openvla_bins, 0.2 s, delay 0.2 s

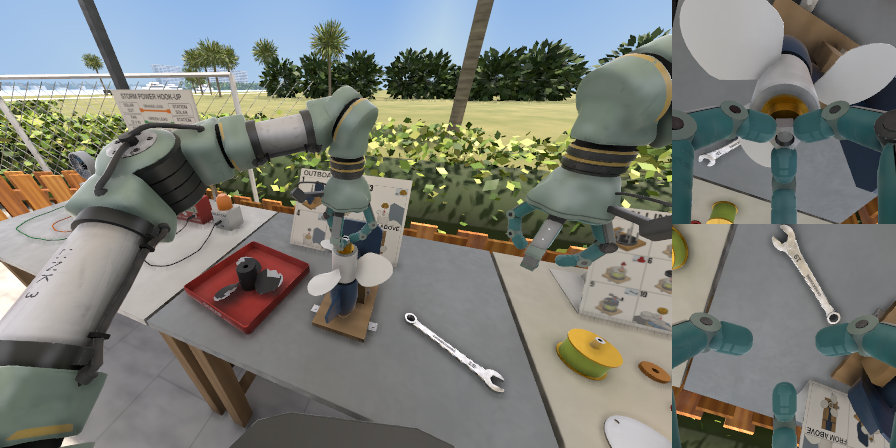R 326 57 365, 1 85 52, -92 -20 33, 46, tips 0 -31 133, 27 16 133, -26 16 133. L 20 39 477, 0 86 52, -63 -40 66, 14, tips 0 16 132, 13 -7 132, -13 -7 132. Base. Camera 535, 0 -85 -52

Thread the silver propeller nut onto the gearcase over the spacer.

126 128 127 128 128 128 83 128 128 128 128 128 128 128 128 128 129 128 128 128 203 172 0 128 128 128 128 128 128 128 128 128 128 128 128
